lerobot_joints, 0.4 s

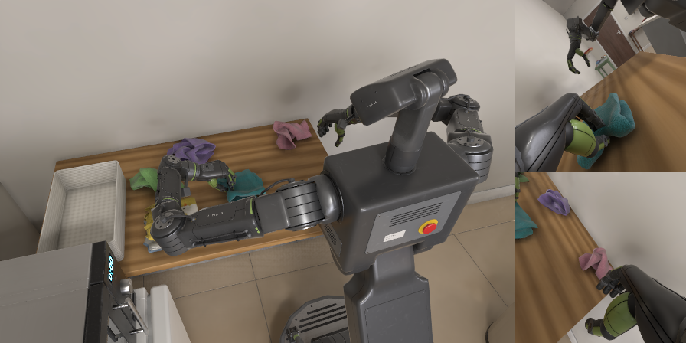R joints 73 41 -75 125 47 -77 57, 448 -67 1019, 7 3 -100, 90 42 8, 52, tips 15 13 125, 21 80 125, 4 80 125, -12 81 122, -28 83 109. L joints 38 65 -46 79 134 -79 -94, 417 309 930, 0 -41 -91, -1 91 -41, 4, tips 14 -34 125, 18 -53 126, 4 -52 126, -13 -48 122, -28 -49 110. Torso joints 468. Base. Camera -444 442 1863, 68 -19 -71, -29 -96 -3
{"right_j1.pos": 72.9, "right_j2.pos": 41.3, "right_j3.pos": -74.9, "right_j4.pos": 125.3, "right_j5.pos": 46.7, "right_j6.pos": -77.1, "right_j7.pos": 57.4, "right_grip.pos": 54, "right_thumb_x.pos": 15.2, "right_thumb_y.pos": 13.4, "right_thumb_z.pos": 124.6, "right_index_x.pos": 20.9, "right_index_y.pos": 80.0, "right_index_z.pos": 125.3, "right_middle_x.pos": 3.7, "right_middle_y.pos": 80.4, "right_middle_z.pos": 125.0, "right_ring_x.pos": -12.4, "right_ring_y.pos": 80.6, "right_ring_z.pos": 121.5, "right_little_x.pos": -27.5, "right_little_y.pos": 82.7, "right_little_z.pos": 109.1, "left_j1.pos": 37.8, "left_j2.pos": 65.2, "left_j3.pos": -46.3, "left_j4.pos": 79.3, "left_j5.pos": 133.9, "left_j6.pos": -78.8, "left_j7.pos": -94.0, "left_grip.pos": 4, "left_thumb_x.pos": 13.7, "left_thumb_y.pos": -33.6, "left_thumb_z.pos": 124.8, "left_index_x.pos": 18.0, "left_index_y.pos": -52.6, "left_index_z.pos": 126.1, "left_middle_x.pos": 4.2, "left_middle_y.pos": -52.4, "left_middle_z.pos": 126.2, "left_ring_x.pos": -12.6, "left_ring_y.pos": -47.5, "left_ring_z.pos": 122.2, "left_little_x.pos": -27.9, "left_little_y.pos": -49.1, "left_little_z.pos": 109.6, "t1.pos": 467.8, "forward.pos": 0.0, "left.pos": 0.0, "turn_left.pos": 0.0}

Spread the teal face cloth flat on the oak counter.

{"right_j1.pos": 72.5, "right_j2.pos": 40.3, "right_j3.pos": -72.9, "right_j4.pos": 125.9, "right_j5.pos": 47.1, "right_j6.pos": -78.5, "right_j7.pos": 62.8, "right_grip.pos": 96, "right_thumb_x.pos": 15.2, "right_thumb_y.pos": -7.7, "right_thumb_z.pos": 124.6, "right_index_x.pos": 20.9, "right_index_y.pos": 98.0, "right_index_z.pos": 125.3, "right_middle_x.pos": 3.6, "right_middle_y.pos": 100.9, "right_middle_z.pos": 125.7, "right_ring_x.pos": -12.5, "right_ring_y.pos": 101.2, "right_ring_z.pos": 121.8, "right_little_x.pos": -27.7, "right_little_y.pos": 98.7, "right_little_z.pos": 105.2, "left_j1.pos": 40.7, "left_j2.pos": 66.8, "left_j3.pos": -46.9, "left_j4.pos": 85.1, "left_j5.pos": 129.5, "left_j6.pos": -76.8, "left_j7.pos": -87.2, "left_grip.pos": 0, "left_thumb_x.pos": 17.2, "left_thumb_y.pos": -56.9, "left_thumb_z.pos": 116.6, "left_index_x.pos": 19.7, "left_index_y.pos": -38.1, "left_index_z.pos": 120.5, "left_middle_x.pos": 4.6, "left_middle_y.pos": -45.1, "left_middle_z.pos": 122.5, "left_ring_x.pos": -12.6, "left_ring_y.pos": -47.1, "left_ring_z.pos": 122.0, "left_little_x.pos": -27.8, "left_little_y.pos": -49.1, "left_little_z.pos": 109.6, "t1.pos": 467.8, "forward.pos": -0.1, "left.pos": 0.0, "turn_left.pos": 0.0}
